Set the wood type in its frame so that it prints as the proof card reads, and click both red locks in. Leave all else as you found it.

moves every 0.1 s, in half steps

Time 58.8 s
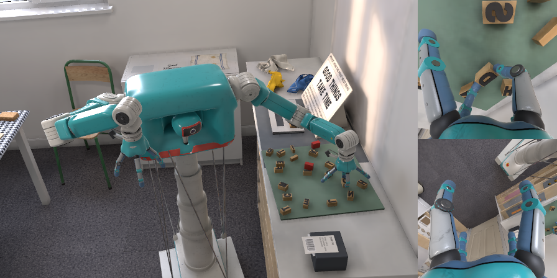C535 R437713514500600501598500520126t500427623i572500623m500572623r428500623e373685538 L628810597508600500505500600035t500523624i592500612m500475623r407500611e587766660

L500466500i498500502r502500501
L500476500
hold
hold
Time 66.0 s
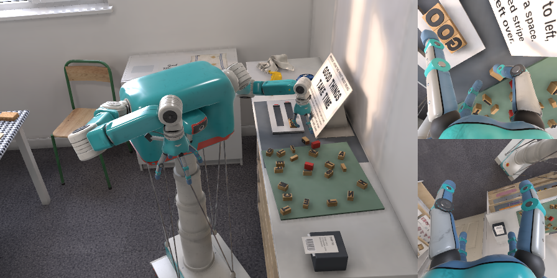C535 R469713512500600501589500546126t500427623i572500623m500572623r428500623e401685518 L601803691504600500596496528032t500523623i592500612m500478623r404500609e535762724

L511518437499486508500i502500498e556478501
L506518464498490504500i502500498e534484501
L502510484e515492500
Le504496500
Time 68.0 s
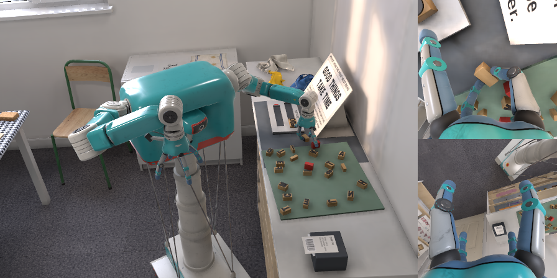C535 R469713512500600501589500546126t500427623i572500623m500572623r428500623e401685518 L602812682500600500593500536020t500516623i592500612m500483623r407500611e543760724

L500462500i498500502r503500502
L500474500
hold
Li499500501
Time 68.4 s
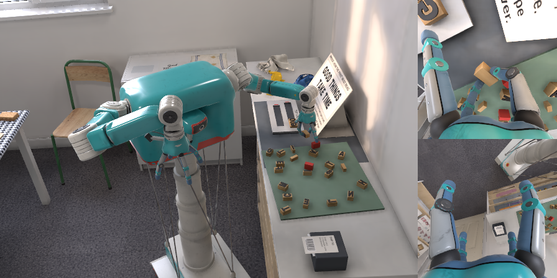C535 R469713512500600501589500546126t500427623i572500623m500572623r428500623e401685518 L602806682500600500593500536020t500516624i591500613m500483624r409500613e544758725

Li501500499r501500501
hold
L500496500
hold
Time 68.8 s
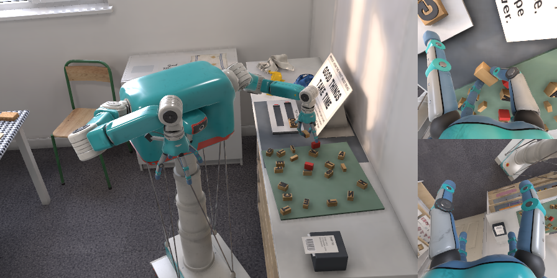C535 R469713512500600501589500546126t500427623i572500623m500572623r428500623e401685518 L602806682499600500593501536020t500516624i590500614m500483624r410500613e544758725

hold
L500496500
hold
L500496500
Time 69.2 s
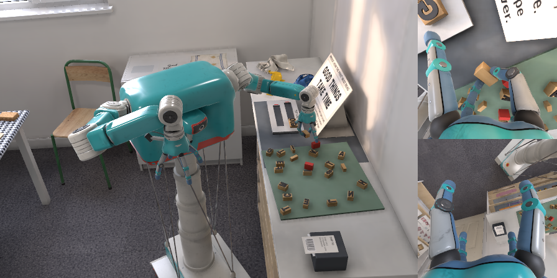C535 R469713512500600501589500546126t500427623i572500623m500572623r428500623e401685518 L602806682499600500593501536020t500516624i590500614m500483624r410500614e544758725

hold
hold
L510494487
L519490469
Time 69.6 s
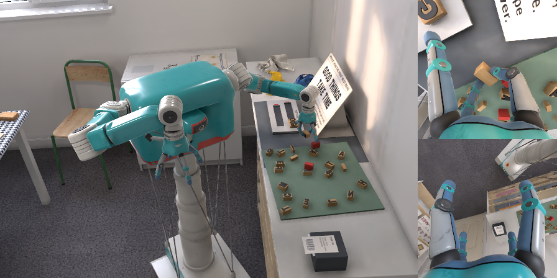C535 R469713512500600501589500546126t500427623i572500623m500572623r428500623e401685518 L603806680500600500593500536020t500516624i590500614m500483624r410500614e545758724

L530490439e559494477
L541494413e579496461
L554498407
L562502418
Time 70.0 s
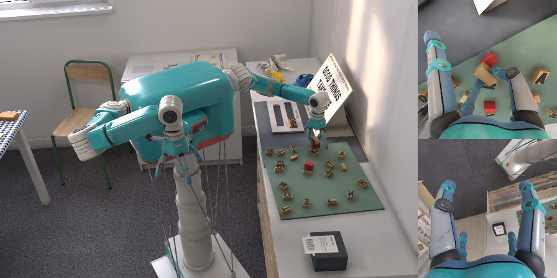C535 R469713512500600501589500546126t500427623i572500623m500572623r428500623e401685518 L612805664499600500593500536020t500516624i590500614m500483624r410500614e561758715

L552504448
L536506476
L518516492
L505526498
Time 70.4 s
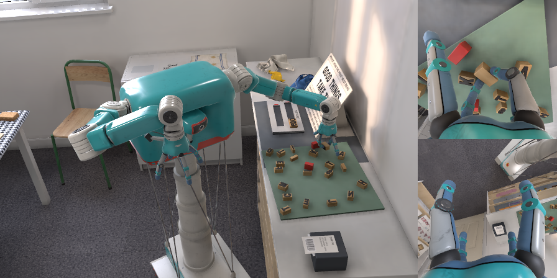C535 R469713512500600501589500546126t500427623i572500623m500572623r428500623e401685518 L621808656499600500593501537020t500516624i590500614m500483624r410500614e569759707

L500528500499502497500
L497524501
L497516501
L499508502
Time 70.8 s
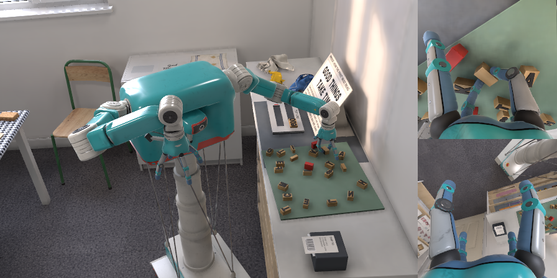C535 R469713512500600501589500546126t500427623i572500623m500572623r428500623e401685518 L621814656500600500593500536020t500516624i590500614m500483624r410500614e568761706

L500502500
hold
Lt500497499m500507497
hold
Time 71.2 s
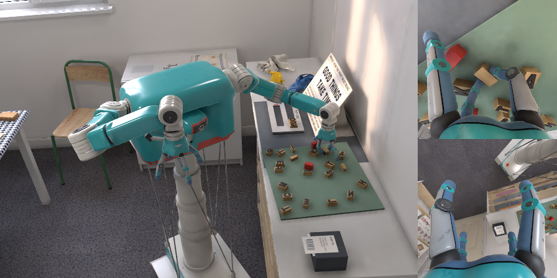C535 R469713512500600501589500546126t500427623i572500623m500572623r428500623e401685518 L621814656500600500593500536020t500516624i591500613m500483624r410500614e568762706

Lt500498499m500505498
Lt500499499i501500500m500501499
Lt500500499m500499500
Lt500502500m500497500
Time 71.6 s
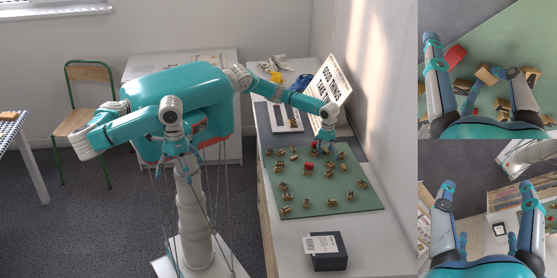C535 R469713512500600501589500546126t500427623i572500623m500572623r428500623e401685518 L621814656500600500593500536021t500517624i590500613m500482624r410500614e568762706

Lt500503500i500500501m500496500
Lt500504500i498500502m500495500
Lt500505500i502500498m500495500r497500498
Li504500497m500497499r495500496
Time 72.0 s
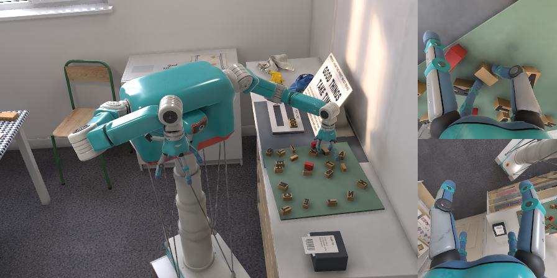C535 R469713512500600501589500546126t500427623i572500623m500572623r428500623e401685518 L621814656500600500593500536030t500521624i590500614m500478624r410500613e568762706

Lt500502499i504500497m500499499r495500496
Lr496500497
Li503500497
L499496502i503500497
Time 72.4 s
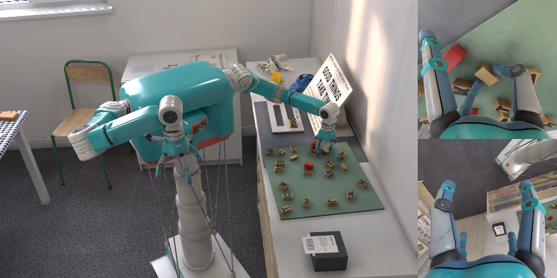C535 R469713512500600501589500546126t500427623i572500623m500572623r428500623e401685518 L621814656500600500593500536033t500523623i593500611m500477623r404500609e568762706

L499490502
L500466500
L500448500t500505500m500496500
L499462502499510502500t500508500m500492500
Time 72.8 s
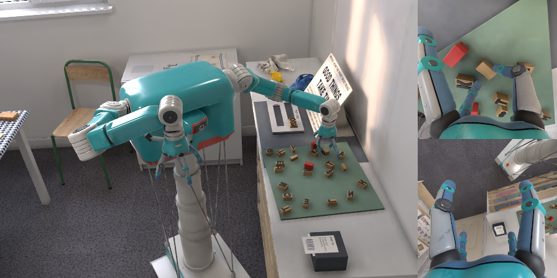C535 R469713512500600501589500546126t500427623i572500623m500572623r428500623e401685518 L621808656501600500593499536034t500524623i596500609m500476623r404500609e569759707

L499484502499524502500e505492504
L501496503500546500500e507488505
L500496500500568500500
L500496500500586500500
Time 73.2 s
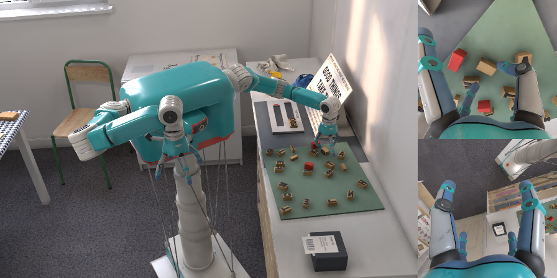C535 R469713512500600501589500546126t500427623i572500623m500572623r428500623e401685518 L621807656500600500600500503048t500531623i596500609m500469623r404500609e571756709

L499496502500598500500
L499496502500602500500e512468512
L500496500500602500500
L500496500500594500500
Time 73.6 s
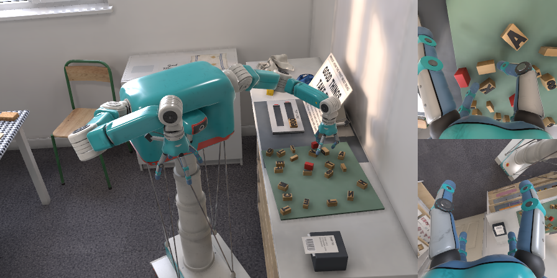C535 R469713512500600501589500546126t500427623i572500623m500572623r428500623e401685518 L621807656500600500574500433048t500531623i596500609m500469623r404500609e574748711

L500494500500580500500
L499496502500556500500
L499496502500534500500e499496502
L499496502500516500500
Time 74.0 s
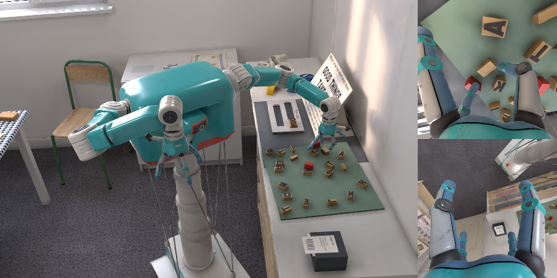C535 R469713512500600501589500546126t500427623i572500623m500572623r428500623e401685518 L621806656500600500538500407048t500531623i596500609m500469623r404500609e575744712

hold
hold
hold
L501510503505502483500
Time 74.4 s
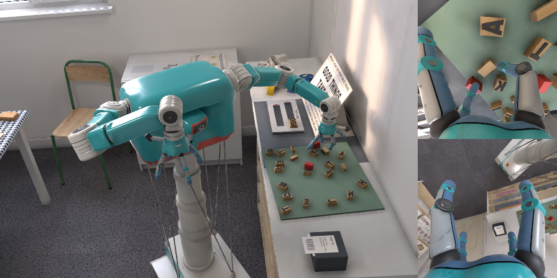C535 R469713512500600501589500546126t500427623i572500623m500572623r428500623e401685518 L621806656500600500536500407048t500531623i596500609m500469623r404500609e575744712

L502522505511504468500
L498526506510504472500
L498526504506502481500t500496500m500504500
L499520502m500505500
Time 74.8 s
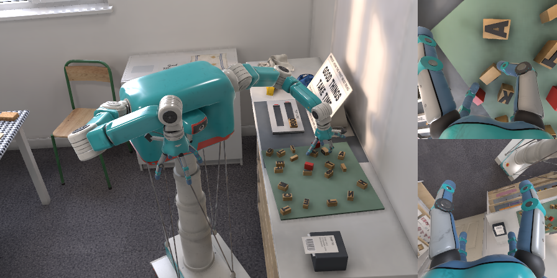C535 R469713512500600501589500546126t500427623i572500623m500572623r428500623e401685518 L622812657520598507534500406047t500530623i596500609m500469623r404500609e573746714

L500512500t500496500m500505500
Lt500496500m500505500
Lt500496500m500505500
Lt500496500m500505500
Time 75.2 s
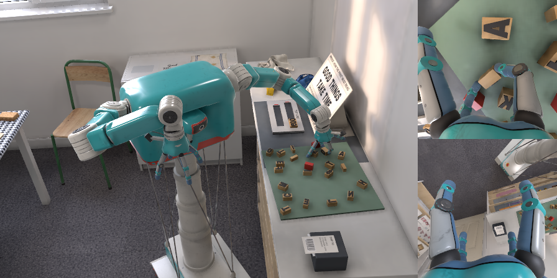C535 R469713512500600501589500546126t500427623i572500623m500572623r428500623e401685518 L622814657520598507534500406037t500525623i596500609m500475623r404500609e572747713

L501496503499500502500t500499500m500501500
L505496504496500516500t500498499i498500501m500504498r501500501
L509496504490500528500i497500503r502500502
L511496505488500534500t500497499m500505498
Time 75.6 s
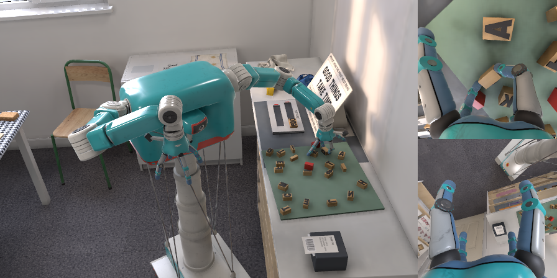C535 R469713512500600501589500546126t500427623i572500623m500572623r428500623e401685518 L622814657509600503534500406035t500525623i595500610m500476623r405500609e574746712

L511496505487500536500i498500502r502500502
L509498504486500538500i497500502m500504499
L507500505488500534500i499500501
L505502504492500520500i498500502
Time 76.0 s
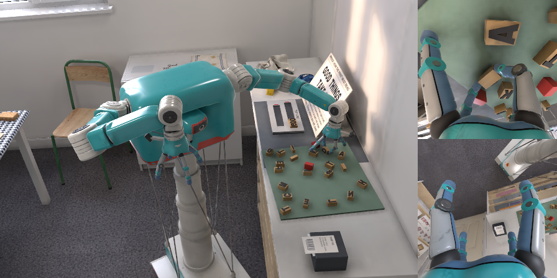C535 R469713512500600501589500546126t500427623i572500623m500572623r428500623e401685518 L624814658482598494534500406035t500524623i592500612m500476623r407500611e578747707

L502502501
L500502500i499500500
L501500503502500496500
L505500504
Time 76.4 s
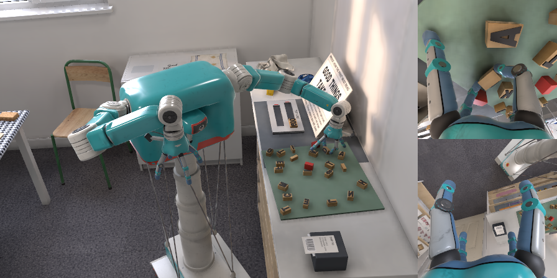C535 R469713512500600501589500546126t500427623i572500623m500572623r428500623e401685518 L624815658480598492534499406035t500524623i591500613m500476623r407500611e579747706

L505502504502500496500
L504502502502500494500
L503502503502500494500e496508500
L505502504502500494500
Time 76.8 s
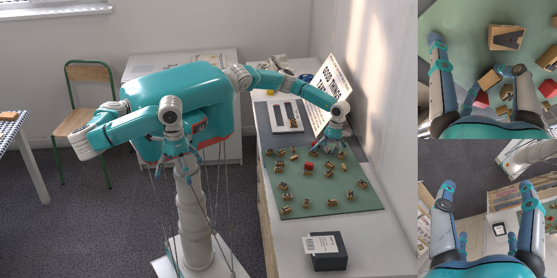C535 R469713512500600501589500546126t500427623i572500623m500572623r428500623e401685518 L626816659484599494533500406035t500524623i588500615m500476623r407500611e578748706

L504504502502500496500
L504504502502500494500
L502502501502500494500
L501502503502500496500
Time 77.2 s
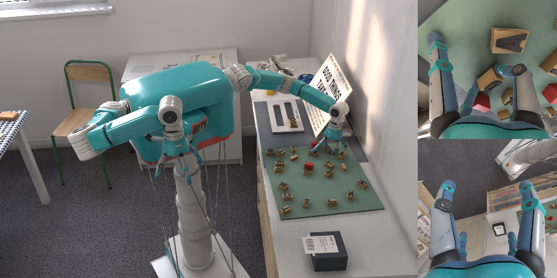C535 R469713512500600501589500546126t500427623i572500623m500572623r428500623e401685518 L627817659489599496533500406035t500524623i588500615m500476623r407500611e578748707

hold
hold
L501500503500500500500i505500496m500503499
Lt500499500i501500499m500501500
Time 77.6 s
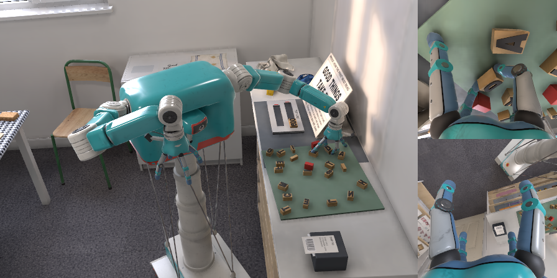C535 R469713512500600501589500546126t500427623i572500623m500572623r428500623e401685518 L627817659490599496533500406035t500524623i588500615m500476623r407500611e578748707

L499498502t500501500i500500501m500499500
L499496502t500503500m500498500
L500494500t500504500m500496500
L500484500t500505500m500495500
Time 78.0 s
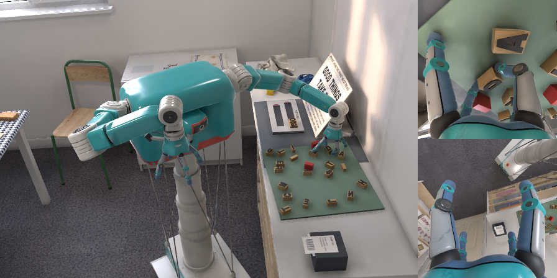C535 R469713512500600501589500546126t500427623i572500623m500572623r428500623e401685518 L627816659490599496533500406039t500527623i587500616m500474623r407500611e578748707

L500472500501500498500t500504500i503500498m500495500r499500499
L499460502505500489500i506500496m500496500r498500498
L499454502507500479500i507500494
L497462501504500484500i505500495r497500497
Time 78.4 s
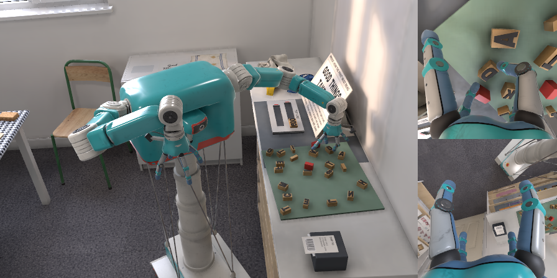C535 R469713512500600501589500546126t500427623i572500623m500572623r428500623e401685518 L627809659498600499533500406048t500531623i593500612m500469623r407500611e577743710

L498476499i503500497
L502488501
L500494500
hold
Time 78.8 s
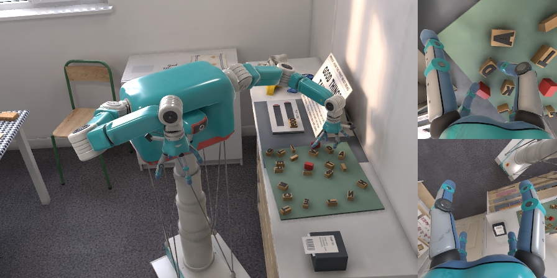C535 R469713512500600501589500546126t500427623i572500623m500572623r428500623e401685518 L627806659500600500533500406048t500531623i592500612m500469623r407500611e577742711

hold
hold
hold
L499498502
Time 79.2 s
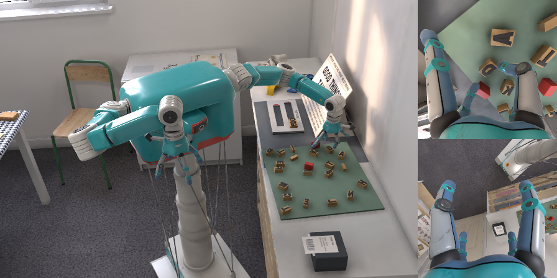C535 R469713512500600501589500546126t500427623i572500623m500572623r428500623e401685518 L627806659500600500533500406048t500531623i592500612m500469623r407500611e577742711

hold
hold
L499498502498500504500
L497498501497500507500
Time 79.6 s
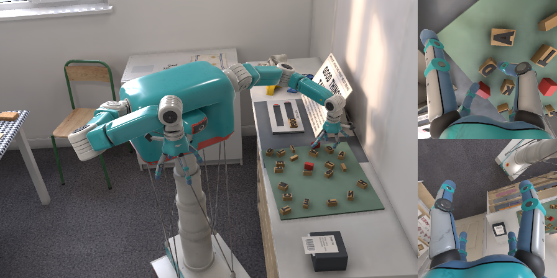C535 R469713512500600501589500546126t500427623i572500623m500572623r428500623e401685518 L627807659499600499533500406048t500531623i592500612m500469623r407500611e577742711

L496498500496500509500
L497496501496500509500
hold
hold
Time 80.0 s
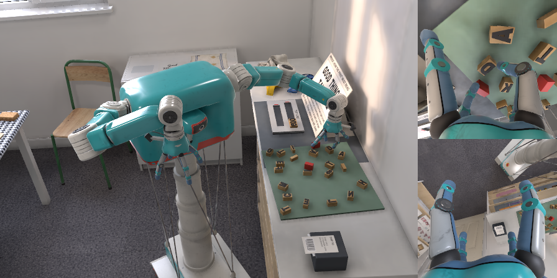C535 R469713512500600501589500546126t500427623i572500623m500572623r428500623e401685518 L626807659493600497533500406048t500531623i592500612m500469623r407500611e578742710

hold
L497508501500502500500
L496522500
L496528500
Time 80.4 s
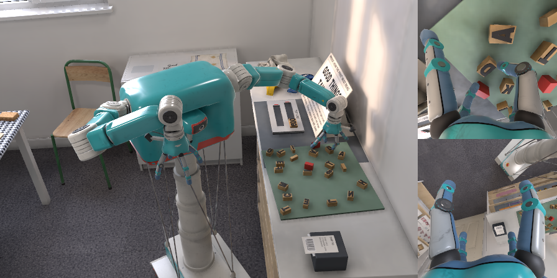C535 R469713512500600501589500546126t500427623i572500623m500572623r428500623e401685518 L626809659493600497533500405048t500531623i592500612m500469623r407500611e577743710

L498524499502500501500t500496500m500504500
L497518501t500495500m500505500
L500510500t500495500m500505500
Lt500495500m500505500
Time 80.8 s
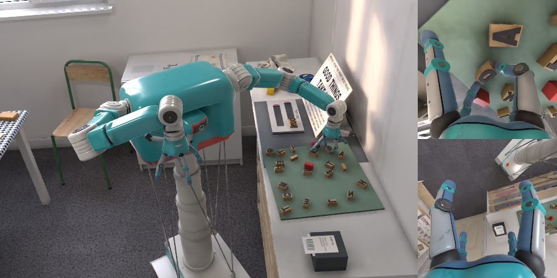C535 R469713512500600501589500546126t500427623i572500623m500572623r428500623e401685518 L625814659492600498533501405040t500526623i592500612m500473623r407500611e577745709

L499498502t500495500m500505500
Lt500495500m500505500
L499496502t500498499m500503499
L500486500i502500498m500504498r498500498
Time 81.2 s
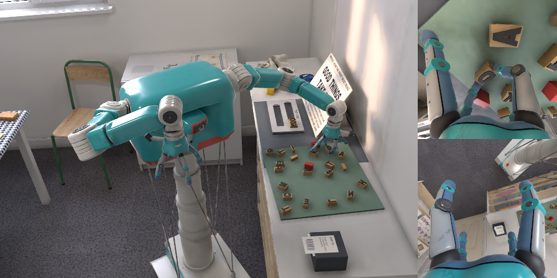C535 R469713512500600501589500546126t500427623i572500623m500572623r428500623e401685518 L625814659492600498533501405035t500523624i592500612m500475624r407500611e577745709

L500476500i501500499r499500499
L500466500m500503499
L499460502r499500499e499488508
L499466502
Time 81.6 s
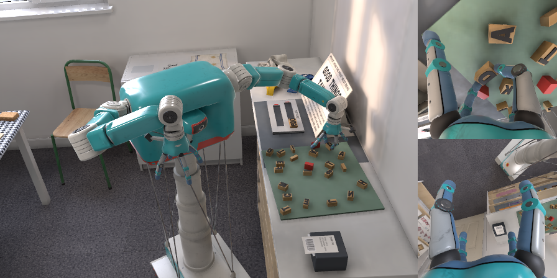C535 R469713512500600501589500546126t500427623i572500623m500572623r428500623e401685518 L625808659493600498533500405035t500524623i591500613m500475623r409500613e578743710

L499478502
L500486500
hold
hold
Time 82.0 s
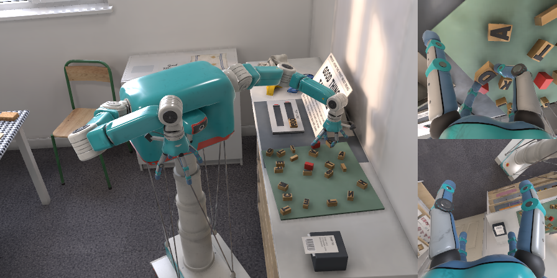C535 R469713512500600501589500546126t500427623i572500623m500572623r428500623e401685518 L625805659492600498533501405035t500524623i591500613m500475623r409500613e578742711

hold
L488486504498498499500
L469476507498494499500
L441476512496486498500i502500499r498500498
